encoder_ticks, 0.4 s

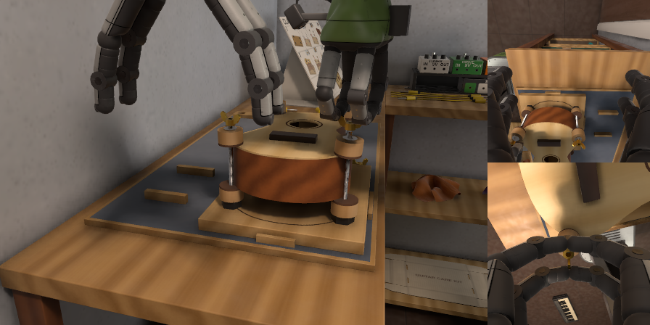R joints -56 5 62 39 131 134 -71, 351 209 160, 0 0 -100, -22 -98 0, 0, tips 19 -8 130, 18 6 131, -18 8 130, -18 -7 130. L joints 26 -5 71 51 72 -162 -135, 478 397 220, 0 0 -100, 100 0 0, 126, tips 18 71 147, 18 -71 147, -18 -71 147, -18 71 147. Torso joints 778. Base. Camera 324 726 293, 28 -90 -34, -95 -30 0
1407,2101,2759,2487,3534,3570,1245,0,19,-8,130,18,6,131,-18,8,130,-18,-7,130,2348,1996,2861,2624,2865,209,517,126,18,71,147,18,-71,147,-18,-71,147,-18,71,147,778,0,0,2048

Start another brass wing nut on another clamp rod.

1407,2102,2745,2492,3543,3556,1254,0,19,-5,128,18,1,128,-18,2,127,-18,0,127,2348,1997,2861,2624,2864,209,517,126,18,71,147,18,-71,147,-18,-71,147,-18,70,147,778,0,0,2048
